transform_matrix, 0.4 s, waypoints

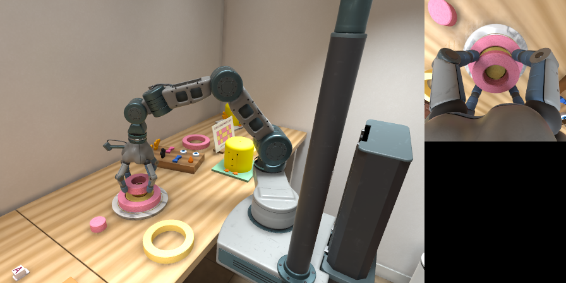R 513 129 91, 5 5 -100, -7 -100 -5, 94, tips 0 -55 158, 57 0 158, 0 58 158, -56 0 158. Base. Camera -121 658 609, 48 -77 -41, -84 -54 3
matrix: 0.996 -0.070 0.053 0.513 -0.072 -0.996 0.046 0.129 0.050 -0.050 -0.998 0.091; gripper: 0.094; thumb: 0.000 -0.055 0.158; index: 0.057 0.000 0.158; middle: 0.000 0.058 0.158; ring: -0.056 0.000 0.158
base: 0.000 0.000 0.000

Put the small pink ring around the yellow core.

matrix: 0.996 -0.070 0.053 0.513 -0.072 -0.996 0.047 0.128 0.050 -0.050 -0.997 0.068; gripper: 0.091; thumb: 0.000 -0.054 0.158; index: 0.055 0.000 0.158; middle: 0.000 0.056 0.158; ring: -0.055 0.000 0.158
